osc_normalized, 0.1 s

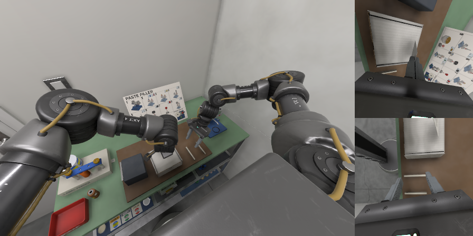R 415 -290 145, -7 42 -91, 98 19 1, 60. L 456 -127 152, 47 -7 -88, 88 1 47, 0. Base. Camera 122 -39 710, 62 -33 -71, -47 -88 0

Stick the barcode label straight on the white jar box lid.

[0.000, 0.000, 0.000, 0.000, 0.000, 0.000, -0.10, -0.018, 0.001, -0.042, 0.000, 0.000, 0.000, 0.99, 0.000, 0.000, 0.000]
